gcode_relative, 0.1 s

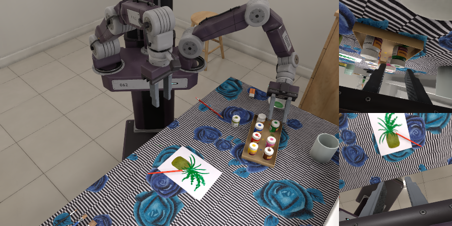R 448 50 234, 0 0 -100, 68 -73 0, 41. L 384 495 60, 81 -33 -49, 37 93 0, 42. Camera 1125 50 803, -73 3 -68, 4 100 0

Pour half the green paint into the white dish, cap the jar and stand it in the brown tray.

T2 G91 G1 X-4.3 Y1.7 Z14.2 A0.0 B0.0 C0.0 S50.5
